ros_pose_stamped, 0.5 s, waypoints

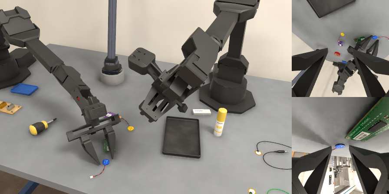R 450 100 865, 55 47 -69, -64 77 1, 36. L 389 217 1017, -49 -42 -76, 84 -45 -30, 52. Camera 906 278 1392, -82 -12 -56, -15 99 1
right_pose: {position: {x: 0.4499, y: 0.1002, z: 0.8654}, orientation: {x: -0.310, y: 0.865, z: 0.140, w: 0.369}}
right_gripper: {position: 0.0360}
left_pose: {position: {x: 0.3889, y: 0.2169, z: 1.0169}, orientation: {x: 0.777, y: 0.525, z: -0.345, w: 0.041}}
left_gripper: {position: 0.0520}

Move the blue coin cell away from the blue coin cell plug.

right_pose: {position: {x: 0.4509, y: 0.1002, z: 0.8653}, orientation: {x: -0.310, y: 0.865, z: 0.140, w: 0.369}}
right_gripper: {position: 0.0160}
left_pose: {position: {x: 0.3887, y: 0.2172, z: 1.0171}, orientation: {x: 0.776, y: 0.527, z: -0.344, w: 0.041}}
left_gripper: {position: 0.0523}
